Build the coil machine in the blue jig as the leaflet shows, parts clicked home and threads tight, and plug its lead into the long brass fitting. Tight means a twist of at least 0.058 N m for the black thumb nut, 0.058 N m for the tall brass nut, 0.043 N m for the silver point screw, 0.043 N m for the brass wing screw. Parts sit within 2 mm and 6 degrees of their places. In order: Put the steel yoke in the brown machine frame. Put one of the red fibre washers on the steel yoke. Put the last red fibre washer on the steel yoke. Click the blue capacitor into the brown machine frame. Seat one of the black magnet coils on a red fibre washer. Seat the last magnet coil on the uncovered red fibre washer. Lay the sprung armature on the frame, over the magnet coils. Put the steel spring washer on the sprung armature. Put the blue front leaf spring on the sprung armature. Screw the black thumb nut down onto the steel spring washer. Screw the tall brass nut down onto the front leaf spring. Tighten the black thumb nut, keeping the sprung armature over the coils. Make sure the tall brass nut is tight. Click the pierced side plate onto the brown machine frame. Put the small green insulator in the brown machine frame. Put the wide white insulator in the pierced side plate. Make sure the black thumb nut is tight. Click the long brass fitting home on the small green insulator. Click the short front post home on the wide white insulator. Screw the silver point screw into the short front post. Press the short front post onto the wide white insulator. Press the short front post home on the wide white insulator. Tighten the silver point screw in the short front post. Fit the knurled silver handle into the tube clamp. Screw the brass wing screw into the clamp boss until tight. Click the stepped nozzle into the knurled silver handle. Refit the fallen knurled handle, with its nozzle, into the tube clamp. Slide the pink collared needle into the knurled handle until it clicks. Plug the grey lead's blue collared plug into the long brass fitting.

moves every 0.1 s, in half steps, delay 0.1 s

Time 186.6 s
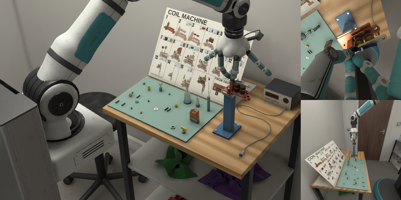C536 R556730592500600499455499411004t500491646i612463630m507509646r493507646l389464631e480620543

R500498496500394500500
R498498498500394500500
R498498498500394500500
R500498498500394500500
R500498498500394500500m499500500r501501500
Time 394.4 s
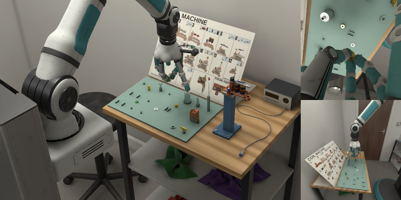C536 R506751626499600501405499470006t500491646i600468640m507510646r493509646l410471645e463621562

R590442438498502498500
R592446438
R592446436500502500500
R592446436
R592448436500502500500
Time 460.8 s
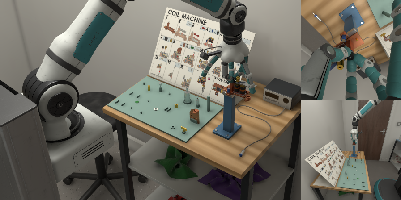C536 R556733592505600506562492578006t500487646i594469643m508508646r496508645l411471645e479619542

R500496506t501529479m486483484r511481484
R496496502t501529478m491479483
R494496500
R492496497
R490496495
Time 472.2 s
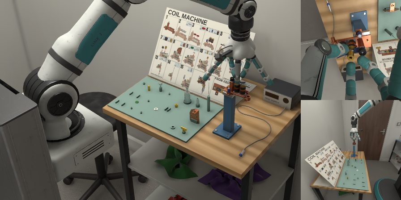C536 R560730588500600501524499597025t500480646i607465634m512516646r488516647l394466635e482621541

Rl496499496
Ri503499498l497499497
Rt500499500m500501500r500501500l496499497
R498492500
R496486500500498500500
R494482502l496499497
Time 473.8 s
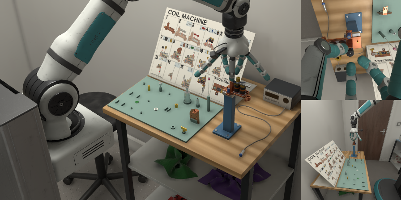C536 R556730592500600500518500598026t500479646i613463629m512517647r488517647l387464629e480620543

hold
R498510496
R498520496
R498516496
R500504498
hold
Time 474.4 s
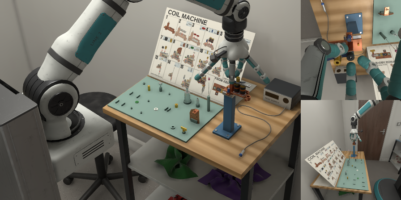C536 R556733592500600500518500598026t500479646i613463629m512517647r488517647l387464629e481621543

hold
Rt500501500m499498500r501498500
Rt500504500m497496500r503496500
Rm497496500r503496500
Rt500504500m497496500r503495500
Rt500504500m497495500r503495500
Rt500504501m497495500r503495500
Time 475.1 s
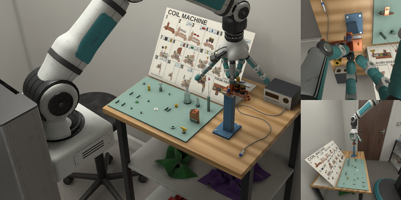C536 R556733592500600500518500598017t500483646i613463629m509513647r491513647l387464629e481621543

Rt500504500m497495499r504495499
Rt500505500m499499499r501499499
Rt500506497m496495497r504495497
Rt500516489i497501503m490487490r510486489l504501504
Rt500525481i494502505m485479483r516478482l506502505
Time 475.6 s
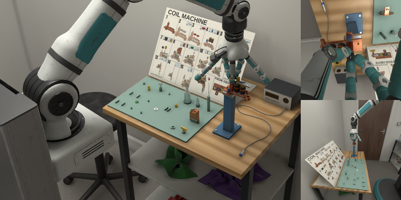C536 R556733592500600500518500598009t500488646i613463629m507510647r492510647l388464630e481621543

Rt500527479i493502506m483477480r518476479l506502505
Ri494502505r518478480l506502505
Ri494502505l506502505
Ri494502505l506502505
Ri494502504l506502504
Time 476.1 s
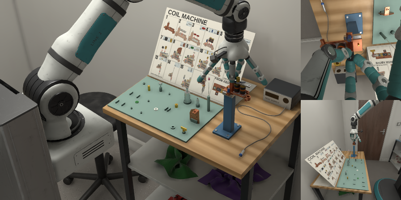C536 R556733592500600501518499598007t500489646i603466637m507508646r492509647l397467638e481621543

Rm483479480l505502504
hold
Ri496501503r518479480l504501502
Ri494502503l500500499
Ri496501503r519479480
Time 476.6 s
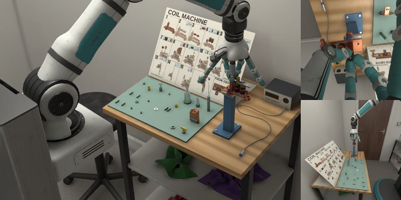C536 R556733592500600501518499598007t500489646i597469642m507508646r493509647l405469643e481621543

Ri499500500m482479480
Ri499500500
Ri503499498
hold
hold
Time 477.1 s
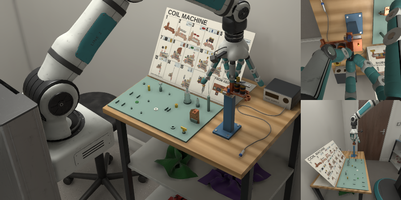C536 R556733592500600501518499598007t500489646i595469643m507509646r493509647l405469643e481621543

R498500498
R498504498
R498506498
R498508498
hold
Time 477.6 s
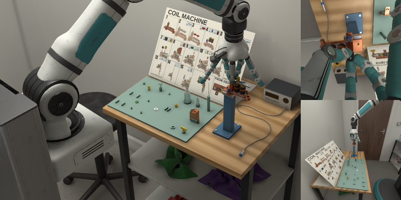C536 R556733592500600501518499598006t500489645i598468641m507508646r493509647l405469643e481621543

R498506498500498500500
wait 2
R498510498
R498512498
R498514498m481480481r519479480
R498518498
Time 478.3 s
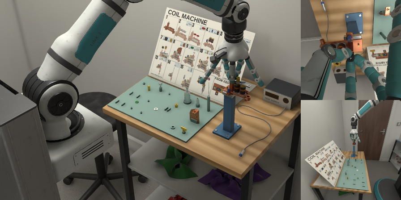C536 R556734592501600501518499598006t500489645i598468641m507508646r493509646l405469643e481621543

hold
Rm484478481r517478481
hold
hold
R498520498
R498522498
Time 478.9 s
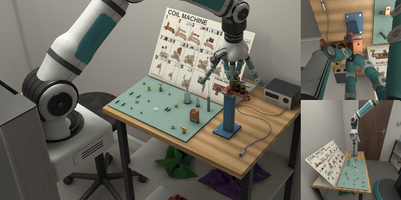C536 R556734592501600501518499598006t500489645i598468641m507508646r493508646l405469643e481621543

R498524496
R498526496
R498526498
R498526498
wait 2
R498520498
R498514498
R498508498
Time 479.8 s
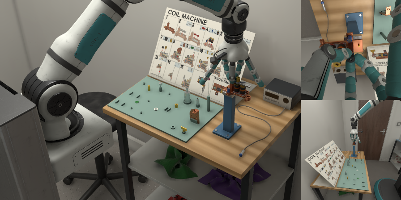C536 R556734592501600501518499598006t500489645i598468641m508508646r493508646l405469643e481622543

R498502498
R498498498
R498492498
hold
hold
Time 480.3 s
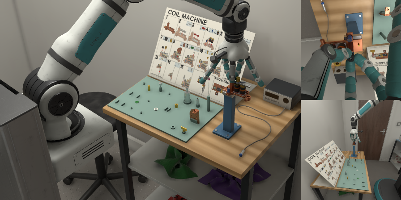C536 R556733592500600501518499598007t500489645i598468641m508508647r493509647l405469643e481621543

R498494498500544500500
R498494498500580500500
R498494498500560500500r517477479
hold
hold
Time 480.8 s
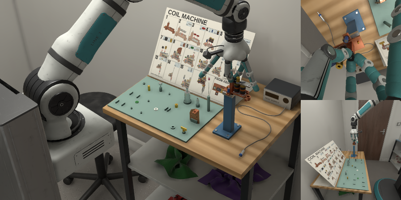C536 R556733592500600500552499585007t500489645i598468641m509507647r494510647l405469643e480621543

R498494498500500500500m480480480
hold
Rt500524483m481481482r514477482
Rt500518487m484486486r511481486
Rt500514492m487489490r508485490
Rt500511494m488491492r506487492
Rt500509495m490493493r505489493
Rt500508495m491494494r504490494
Rt500507496m491495495r504491495
Rm492495495
Rt500506497m492495496r503492495
R498496498500498500500m493496496
R498496498500486500500t500505497i502500499
R498496498500478500500r503492496l494498496
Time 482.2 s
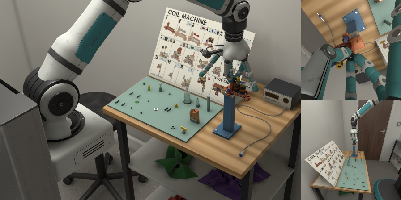C536 R556733592500600500552500586009t500487646i598468641m508509647r492510647l405469643e480621543

R498496498500482500500
Ri502499499m494495496
Rm495495497r504493496
Rt500505498l496499497
R500496496500498500500
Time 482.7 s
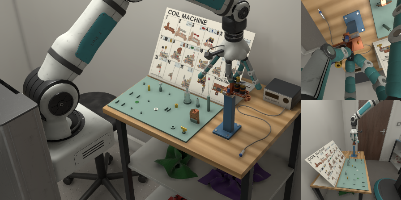C536 R556733592500600500542500591009t500487646i600468640m508509647r491509648l402468641e480621543

R500496496500488500500i502499498m495495496
R498498498500478500500
R498498498500482500500
hold
hold
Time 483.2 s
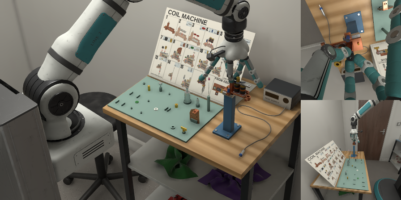C536 R556733592500600500532500595009t500487647i597468642m507509647r491509648l402469642e481621543

hold
Rt500508495m495492495r507492494l496498497
R500496496500498500500t500510494i504499497m494491494r509490493
R500496496500486500500l497499498
R500496498502476500500i503499498m494490494l498499499
R498496498502482500500
hold
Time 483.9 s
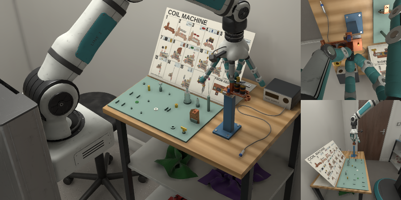C536 R556733592500600501521499598008t500488646i597468642m508509647r492509647l400468640e481621543

hold
Rt500512493m492490492r509489492l501500500
R498496496500496498500t500515490m490487490r511487489
R498496496500486498500t500516490r512486489l502501501
R500496498500476500500l504502503
R500496498500482500500l505502503
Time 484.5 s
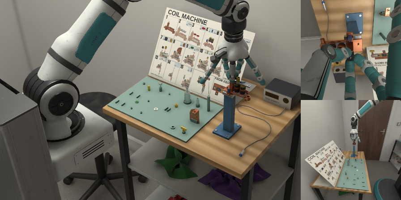C536 R556733592500600501510499599007t500488646i598468641m508508647r492509647l402468641e480621543

hold
Rl501500500
Rm490487490l502500501
Rt500514492m491488491r510488490l502501501
Rt500511494m492490493r509490492l503501501
R498496498500502500500t500509495m493491494r508491493
R498496496500514500500t500508495m494493494r507493494l502501501
R498496496500526500500t500507496m495493495r507493495l502501501
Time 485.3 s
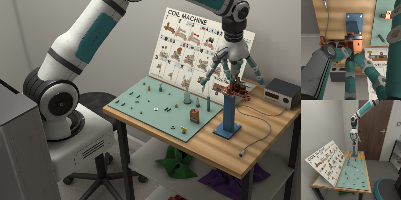C536 R556733592501600501509499600008t500488646i598468641m508508647r492509647l409470644e480621543

R498496498500522500500m495494495r506493495
R498496498t500506497m495494496
Rr505493495
Rt500505497m495495496
R498496498500502500500r505494496l499500499
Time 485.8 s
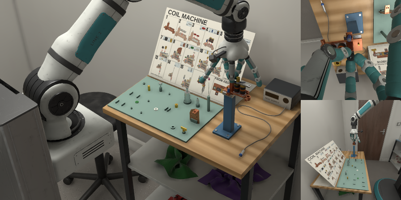C536 R556733592501600500521499598009t500487646i598468641m509508647r492510647l411471645e480621543

R498496498500520500500i503499498m495495497l498499499
R498496498500534500500r504494496
R498496496500526500500l498499499
hold
Ri501500499l499500499
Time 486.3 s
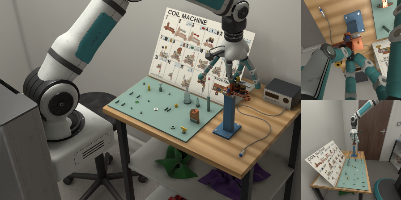C536 R556733592501600500538500593009t500487646i600467640m509509647r492510647l409470644e480621543

hold
R498496498500504500500
R498496498500520500500
R498498498500534500500
R498498498500526500500
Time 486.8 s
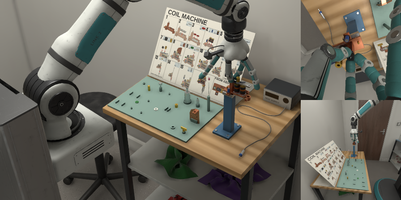C536 R556733592501600500550500587009t500487646i597468642m509509647r492510647l408470643e480621543

Rt500505498i505498497r504493496l499499500
hold
hold
R498496498500514500500
R498496498500524500500i499500500
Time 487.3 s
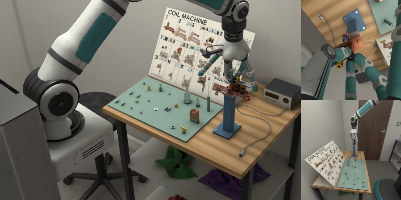C536 R556733592501600500557500582009t500487647i601467639m509508647r492510647l407469643e480621543

R498498498500518500500
Ri498501501m494496496
R498496498502502500500t500503498i497501502m495498497r502494497l498500499
Rt500504498r502493497l497499498
Rt500505497m494497497
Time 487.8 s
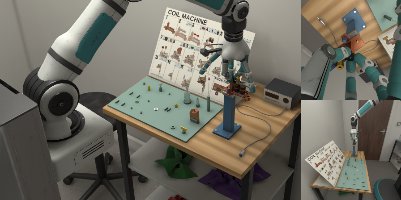C536 R556733592501600500563499577010t500487647i599468640m509508647r493510647l406469643e480621543

R500498496500498500500t500504498m495498498l497499498
R500498496500486500500i501500499l497499499
R500496498500476500500i501500499l498500499
R498496498500482500500t500505497i500501500m494496497r503492496l501500500
Ri498501501l502501501
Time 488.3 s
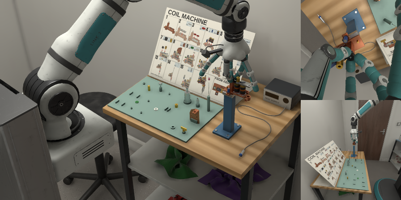C536 R556733592500600500554499584009t500487647i598468641m509509647r492510648l402468641e480621543

Ri497501502l503501502
Ri497501502
hold
hold
R500498496500496500500
R500498496500488500500
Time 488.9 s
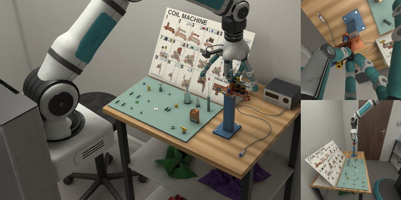C536 R556733592500600500553499585009t500487646i594470643m508509647r492510648l406469643e480621543

R500496498500488500500
hold
R498498498500498500500
hold
hold
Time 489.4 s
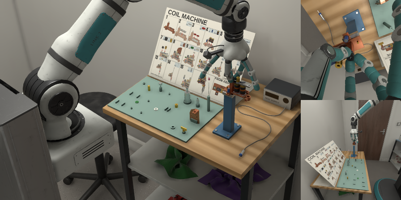C536 R556733592500600500547499588009t500487646i594470643m508509647r491509648l406469643e480621543

Rt500503498m497497498r503496497l501500500
Rt500501500m499499500r501499500l501500500
Rt500499500m500501500r500501500l499500500
Rm500501500r499500500l499500500
R500498496t500499499m501501499r499500499
Rr499501499
Rt500496500m502503499r498503499
Rt500493500i508497495m504508499r496507499l493498495
Rt500494501i512496492m503506500r497506500l488496492
Rt500498500i512496491m502504500r499504500l487496491
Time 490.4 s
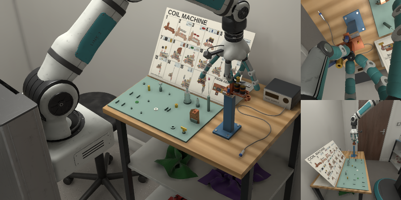C536 R556733592500600500547500588021t500481646i598468641m511514646r488514647l403468641e480621543

R498498498500492500500i510497492l489496491
R498498498500464500500i508497493l493498494
R500498498500438500500l495498495
R500498498500428500500
R498498498500436500500t500500501m499500500
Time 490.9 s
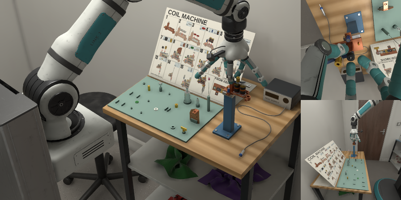C536 R556733592500600500525500597025t500480646i611464631m513516646r488517647l389464631e480621543

R498498498500464500500i501500499l499500499
hold
hold
hold
R500498500
hold
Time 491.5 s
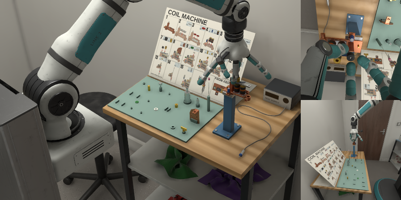C536 R556733592500600500495500600025t500480647i613464629m512516646r488517647l388464629e481621543

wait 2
Rt500504500m498497500r502497500
Rt500506500m497496500r503496500
Rt500506500m497496500r503495500
Rt500506500m497496500r504495500
Rm497496500r504495500
